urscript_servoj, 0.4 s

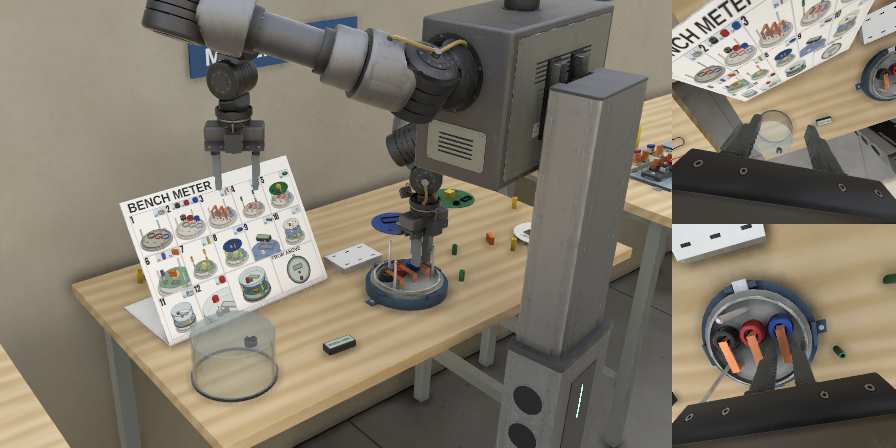R joints 71 -6 -125 116 -69 -31 40, 257 -44 66, 1 0 -100, -15 -99 0, 21. L joints 120 48 -128 125 -67 8 -63, 431 340 318, 0 1 -100, -71 -71 0, 60. Torso joints 925. Base. Camera -636 1223 893, 61 -67 -43, -73 -68 1
servoj([1.2319, -0.1009, -2.1734, 2.0190, -1.2046, -0.5490, 0.7041]) # right
rq_move(207) # right
servoj([2.0948, 0.8373, -2.2382, 2.1831, -1.1695, 0.1340, -1.1006]) # left
rq_move(116) # left
set_torso([0.925])
set_base([0.000, 0.000, 0.0000])

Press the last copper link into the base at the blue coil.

servoj([1.2461, -0.0884, -2.1611, 2.0374, -1.2033, -0.5383, 0.7018]) # right
servoj([2.0944, 0.8378, -2.2384, 2.1826, -1.1694, 0.1339, -1.1014]) # left
set_base([0.000, 0.000, -0.0005])
